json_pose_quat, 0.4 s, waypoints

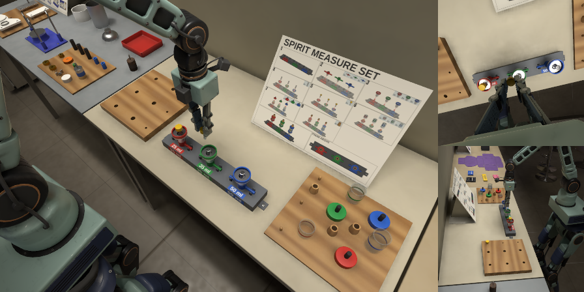R 434 -107 1019, 1 0 -100, -13 -99 0, 20. Base. Camera 49 -462 1587, 49 38 -78, 55 -83 -6
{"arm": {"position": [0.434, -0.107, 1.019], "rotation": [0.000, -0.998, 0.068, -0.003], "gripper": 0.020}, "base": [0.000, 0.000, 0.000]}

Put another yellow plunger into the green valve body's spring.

{"arm": {"position": [0.416, -0.129, 1.014], "rotation": [-0.002, -0.998, 0.068, -0.001], "gripper": 0.000}}
